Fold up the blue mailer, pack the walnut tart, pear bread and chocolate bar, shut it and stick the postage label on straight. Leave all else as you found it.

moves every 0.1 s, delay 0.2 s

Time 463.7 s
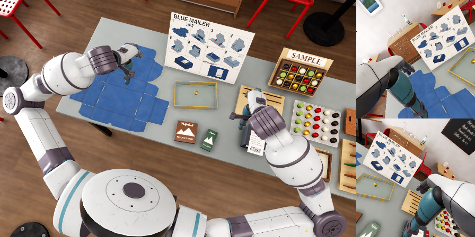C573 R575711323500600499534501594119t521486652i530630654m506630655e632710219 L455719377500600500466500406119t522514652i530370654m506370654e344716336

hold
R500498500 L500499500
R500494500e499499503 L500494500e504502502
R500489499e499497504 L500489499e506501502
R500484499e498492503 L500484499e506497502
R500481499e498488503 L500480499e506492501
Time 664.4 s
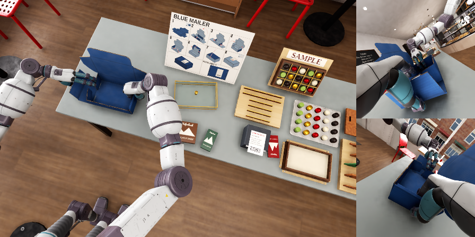C573 R446776366493600502405493529003t521538652i531562655m505562655e499719251 L383769380558581496419558506103t521501654i530377656m506380655e289743286

Rm503490495 L508487498500500494500t500489501i500499500m500503500
L511486497499500492500t500486501i500504501m500505500
L514487496499500490500t501488502i500503501m500504500
L515487496499500488500t501504500i500496499m500497500
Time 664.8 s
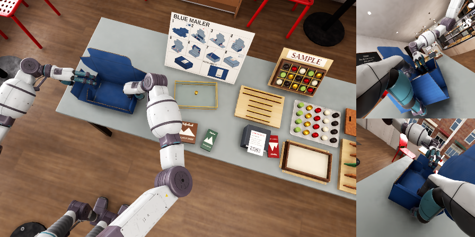C573 R447776366493600502405493529003t522538652i531561655m505562655e499719251 L386764379564577496423564506100t520501654i530379656m506383655e291744285

Ri498488495m502489494 L512487496499500487500t501511499i500498498
L510487497499500487500t501512498m500495500
L510490497499500488500t502506499
Rm500488493 L511491497500500489500
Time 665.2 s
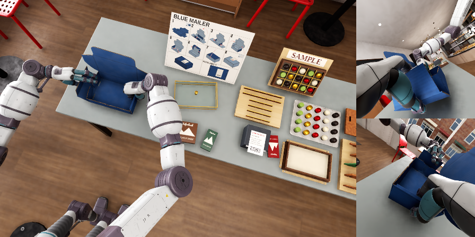C573 R447776366493600502405493529003t522538652i530561654m506562655e499719251 L391758378575566494434575505106t520506653i529379656m506380655e296748282

L512494496500500491500t502498500
L512495497499500493500t502496501
L508498498499500496500t501494501
Ri500491497m500491495 L504499500t501494501
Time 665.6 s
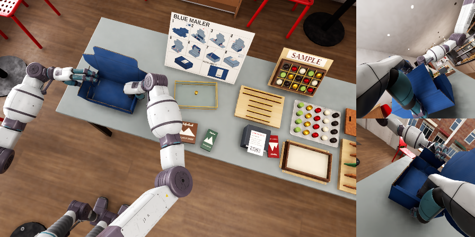C573 R447776366493600502405493529004t522536652i530559654m507560654e499719251 L396754376583555494445584504111t522510652i530379655m506379655e302751280

Lt501494501
L501500500t500495501
Lt500495501
Rm501492496
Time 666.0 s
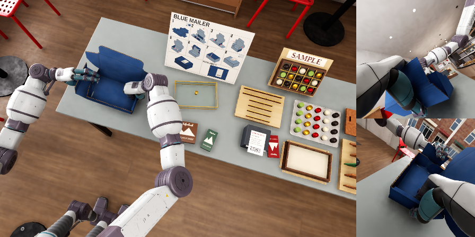C573 R447776366493600502405493529004t522536652i531560654m506560654e499719251 L397753376584554494446584504107t522507653i530379655m506379655e303751280

L496502501500500502500i500501500
L490504503500500506500t500495501
Rt506529490 L485507505501499511500
L483511506501499514500
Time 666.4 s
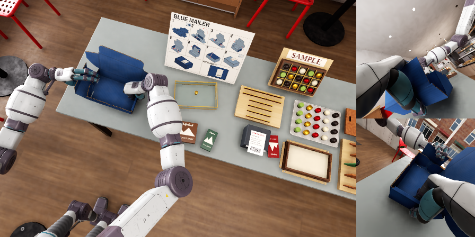C573 R446776366493600502405493529004t523536652i531560654m506560654e499719251 L395754376582557494443582504103t522503653i529380655m506379655e301750280

L484514505501500515500t500499500
L486515505501500514500t500501500
L488516504500500512500e484490507
L489516503500500510500
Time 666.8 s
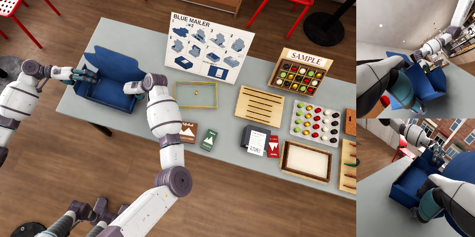C573 R446776366493600502405493529004t523538652i531562655m505561655e499719251 L388760379569572496428569505102t522502654i529380655m506379655e293746283

Rt506526491i498487495m501490494 L490516503500500508500t500501500
L492514503500500506500
L493513502501500505500t500501500
L494510502501500504500
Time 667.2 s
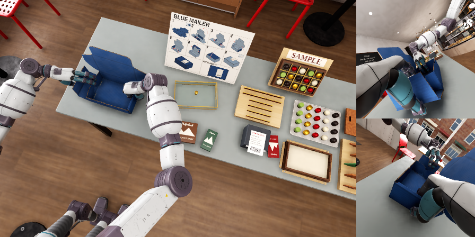C573 R446776366493600502405493529003t523539652i531563655m505562655e499719251 L384767380560580496420560506104t521504654i529380655m506379655e289743285

L497507501
Lt499504499
L500504500t499506499
Rt505525492 Lt499507499
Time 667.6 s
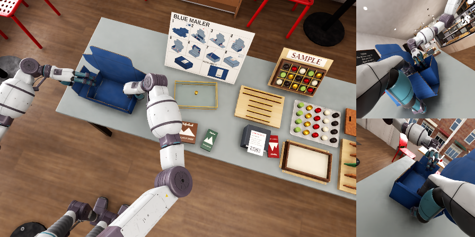C573 R446776366493600502405493529003t523539652i531563655m504562655e499719251 L382769381557582497418557506100t522500654i529380655m506379655e288743286

Rt504522493i498488495m502491495 Lt499508498
Rt502510497i499495498m501496498 Lt499509498
Rt500500499i500501500m499500500 Lt499510498
Rt500499500m499501500 Lt499511498
Lt499512497
R501501501t501501500i501504501m500502500 Lt499512497
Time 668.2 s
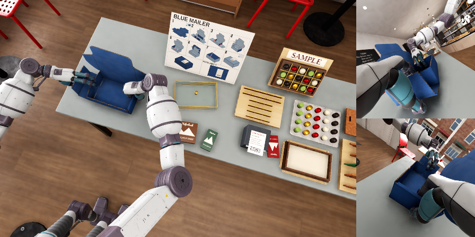C573 R446776366493600502405493529006t523535652i531562655m504562655e499719251 L382769381556582497418557506101t522501654i529380655m506379655e288743286

Rt501500500m500503500 Lt499513497
Rt500497500i501510502m500507500
Rt499492501i500511498m501512500 Lt499513497
Rt499489501i500527498m501512500
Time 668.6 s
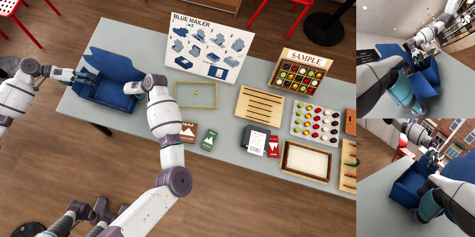C573 R446776366493600502405493530010t523534652i531563655m504566655e499719251 L382769381556583497418556506103t522503653i529380655m506379655e288743286

Rt499489500i499523497m501512499
Rt499490500i499518500m501514500 Lt499512497
Rt499490500i499509501m501515500 L499505500
Rt500489500i499508501m501515500
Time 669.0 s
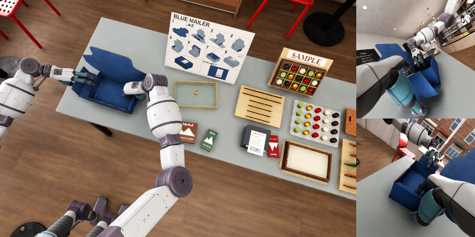C573 R446776366493600502405493530046t522521653i530590654m505584654e499719251 L382769381556583497418556506105t521505653i529380655m506379655e288743286

Rt500491500i500508500m500512500
Rt500495500i500505500
Rt500499500
Rt500501500
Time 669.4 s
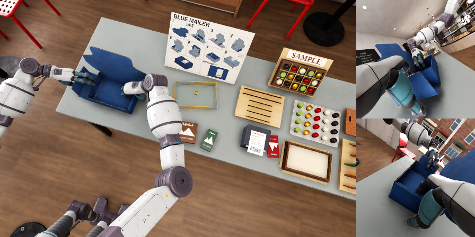C573 R446776366493600502405493529066t521511653i530598654m506597654e499719251 L382769381556583497418556506105t521505653i529380655m506379655e288742286

Rt500502500 Lt499510498
Rt500503500 Lt499509498
Rt500503500 Lt499508498
Rt500503500
Rt500503500 Lt499508498
Rt500503500 Lt499508498
Lt499507498
R499500500499500498500
R498499500499501497500 Lt499507499
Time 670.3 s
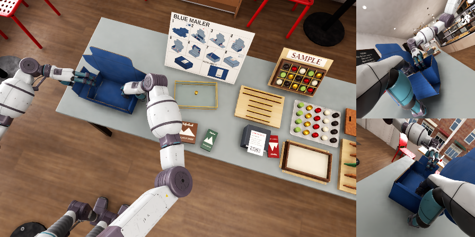C573 R446776366493600502405493529061t521517653i530598654m506598654e499719251 L382769381556583497417556506105t521505653i529380655m506379655e288742286

R497499500499501496500 Lt499506499
R497500500498501495500
R496500501498501495500 Lt499506499
R496500501498501495500
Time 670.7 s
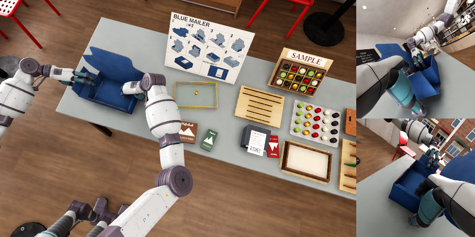C573 R446776365498600501405498531061t522517653i530598654m506598654e499718252 L382769381556583497417556506104t521504653i529380655m506379655e288742286

R496501501498501496500 Lt500505499
R496500501499502496500
R496501501499502495500
R496501501499501495500 Lt499506499
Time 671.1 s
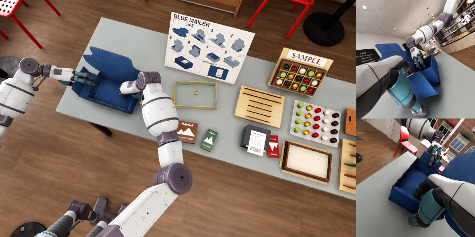C573 R444776366504600498405505532061t522517653i530598654m506598654e499716254 L382769381556583497417556506104t521504653i529380655m506379655e288742286

R496501501498501496500
R498502501498501496500 Lt499507499
R499501500499501497500
Lt499507498
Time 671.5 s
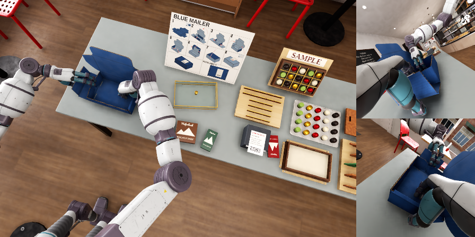C573 R443776366511599496407512534061t522517653i530598654m506598654e498715256 L382769381556583497417556506103t522504654i529380655m506379655e288742286

R500500501500500499500
hold
R499501501 Lt499507498
R499504500 L504504507500504499500
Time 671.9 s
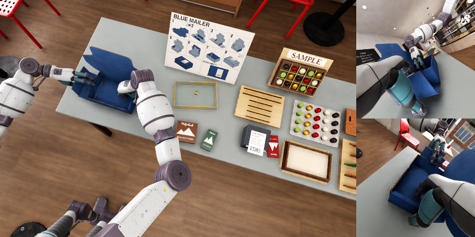C573 R443776366513599495407514534061t522517653i530598654m506598654e498715256 L382769381556583497417556506104t521504653i529380655m506379655e288742286

R500507500 L508503516499508499500
R501509501 L510501517499508498500
R501510502 L508500508500504497500t497504500
R501510501 L507496500500501496500t498501500
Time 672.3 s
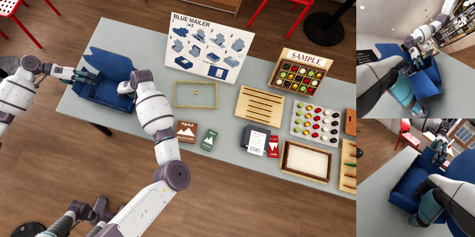C573 R443777365513599496407514534060t522517653i530598654m506598654e497715256 L384769384556583492418556511107t523508652i529380655m506379655e294738294

Ri498502501 L507492498500500495500t498498501
Ri498503501 L510488498499500493500t500496501
L512487497499500492500t501496501
Ri498505501m500502501 L513487497498500490500t501496501
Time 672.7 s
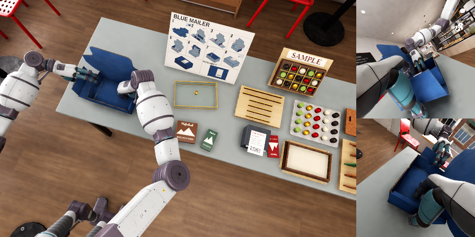C573 R442777366511599496407512534059t522517653i531595654m506597654e497716256 L387765384561579491422562512109t520509652i529380655m506379655e296740293

L514486497498500488500t502495501
Ri498506501 L512487497498500487500t502495501
Ri498506501m501502501 L510488497498500488500t502494501
Ri498506501m501502501 L510491497498500488500
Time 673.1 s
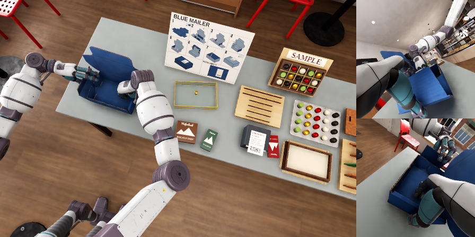C573 R442777366511599496407512534059t522517653i530596654m505598654e497716256 L392759382572568489433573511107t521507653i529380655m506379655e301743291

Ri498507501 L511492497499500489500t501495501
R502510500m500502500 L512494497499500491500
Ri498507500 L512495497499500494500t501496501
Ri498507500m500502500 L509498498499500496500e504502499
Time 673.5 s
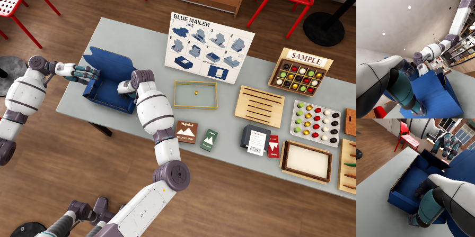C573 R443777366511599496407512534059t522517653i530596655m506598655e497716256 L396755380581558488443582509105t521505653i529380655m506379655e306746288

hold
Ri499507500
hold
Lt501498501
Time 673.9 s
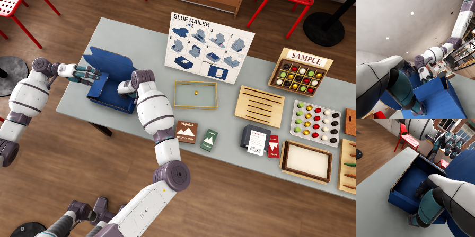C573 R443777366511599496407512534061t522517653i529598654m506599654e497716256 L399753379583554487447584509104t521504653i529380655m506379655e306746288

Ri500506501 L502502501t501500500i500504500m500504500
R501510500499500498500m499501501 L502503501t500501500i500507500m500507500
L501505501t500501500i500510500m500510500
Ri501506501 L500505501t500501500i500510500m500511500
L500505501i500511500m500511500
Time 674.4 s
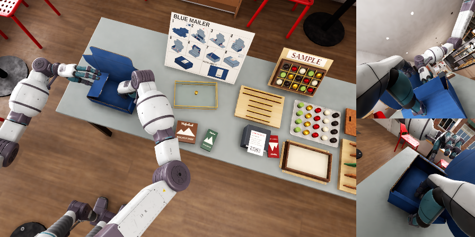C573 R443777366511599496407512534061t522518653i529598655m506599655e497716256 L399754379583554487447584509099t521506653i529387655m506386655e307746288

L499504502i500511500m500511500
R501510499 L499504502i500511500m500511500
L499504502i500511500m500511500
Rm499500500 L499504501i500511500m500511500
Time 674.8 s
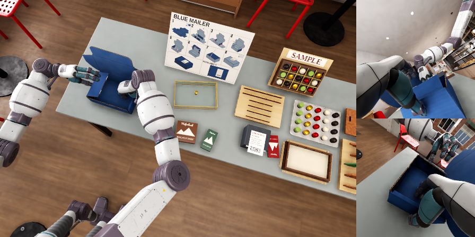C573 R443777366511599496407511534061t522518653i530598655m506599655e497716256 L398755379583554487447584509087t521506653i529399655m506398655e307746288

L499504501i500503500m500507500
L499504502t501493501i500501499m500499499
L499505502
Ri501506500m501500500 L499504501t501491501i500503500m500499500
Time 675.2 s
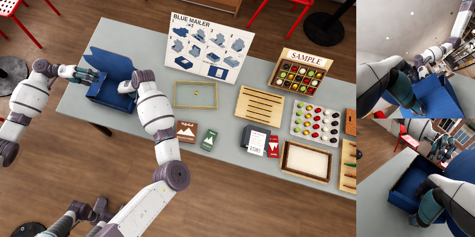C573 R443777366511599496407511534061t522518653i530598655m505599655e497716256 L397756380583554487447584509076t521506653i529408655m506409655e306746288

L499504501
L499504501m500502500
L499505501t500496500i500502500m500502500
L499506501t500497500
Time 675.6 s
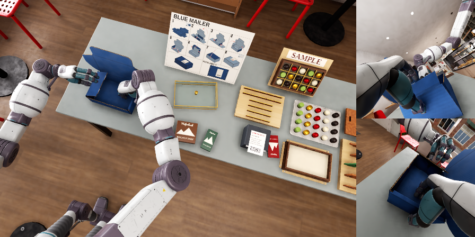C573 R443777366511599496407511534061t522518653i530598654m506599654e497716256 L397758380583554487447584509069t521499654i529411655m506408654e306746288

L499507501t500497500m500502500
L499507501500500501500t500497500i500502500m500502500
L499508501i500503500m500503500
Ri500505501 L499507501t501497500
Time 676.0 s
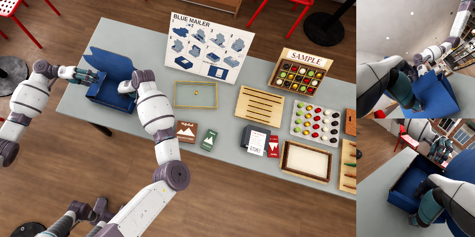C573 R443777366511599496407512534061t522518653i530599654m506599654e497716256 L396760380583554487447584509064t521495654i529412654m506410654e307746288

Rm500499500 L499507501t501497500i500503500m500503500
Ri499505501 L499506502t501497500i500503500m500503500
L499506502500500501500t500497499i500504499m500503499
L500504501500500505500t500496500i500505499m500504500
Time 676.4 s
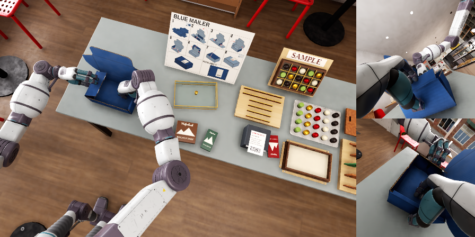C573 R443777366511599496407511534060t522518653i530598655m506598654e497716256 L395762380583554487446584509058t521492654i529415655m506413654e307746288

L502503501501500512500t500496500i500506499m500504500
L505502501502500516500t501495500i501506500m500505500
L505502501502500517500t501494500i501505500m500504500
Ri500505500 L505502500502501516500t500493500i500504500m500505500
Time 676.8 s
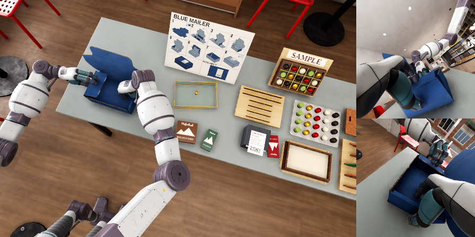C573 R443777366511599496407511534060t522518653i529598655m506598654e497716256 L396764380574566489435575510049t521489654i529421654m506418654e303745289

L505503500502502516500i500505500
Ri501505500 L506505500502503518500i500504499
L508508499502504519500
Ri501505501m500501500 L508511499503505520500e495483518
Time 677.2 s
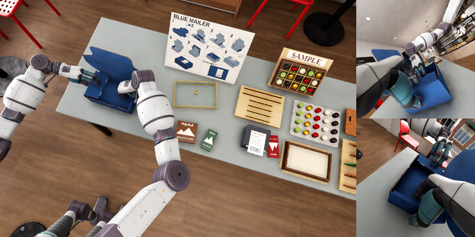C573 R443777366511599496407512534060t522518653i529598654m506598654e497716256 L396763380560580490422560514043t521484654i530423655m506420654e299740293

L507514498503505520500
L504513499502503515500t500499500i500495501m500498501
L501505501500502507500t500488500i500488501m500492500
Li500486501m500490500
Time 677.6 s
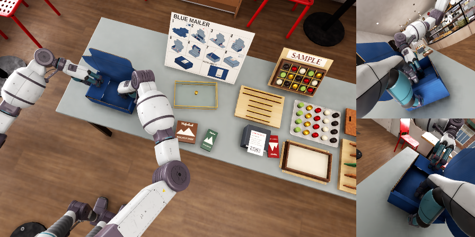C573 R443777366510599496407511534061t522518653i530599654m506598654e497716256 L398767379535593493409536522039t521482654i530424654m506421655e298734299

Lm500492499
Lt500496499i500499500
Lt500497499m499499500
R500501501500500500500 Lt500496499i500503500m499501500
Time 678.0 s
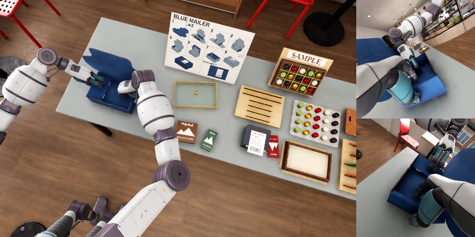C573 R443777366511599496407511534060t522518653i530598655m506599654e497716256 L398767379533594492409534523042t521473654i530411655m506410654e298734300

Lm499502500
Lm500503500
Ri500499500 Lt500496499i500502499
R500502499i500498499 Lm501503500
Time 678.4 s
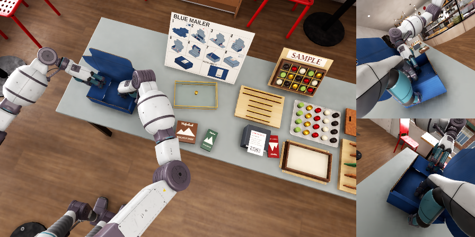C573 R443777367510599496407511534062t522518653i530602655m506599654e497716256 L398767379533594492409534523039t521472653i530413655m505411654e298734300

Ri500497499 Li500501500m501503500
L500501499t500496500m501503500
Lm500503500
Ri500499500 L499501499m500503500
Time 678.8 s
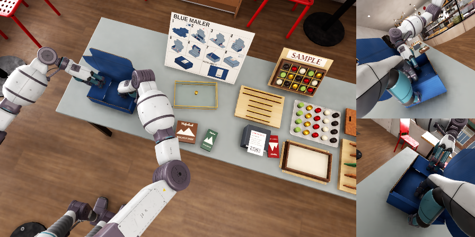C573 R443777366511599496407511534061t521517653i530599654m506599654e497716256 L398767379533594492409534523036t521470653i530414654m506412655e298734300

Lt500498500m500503499
Lm500503499
Lm500503499
hold
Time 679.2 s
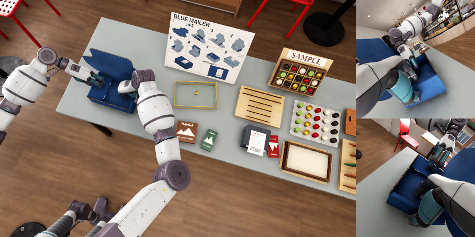C573 R443777366511599496407511534061t521517653i530598654m506599654e497716256 L398766379533594492409534523035t521469653i530414655m506413655e298734300

Lt500499500
L500502499
Lt501500500
hold
Lt501500499
hold
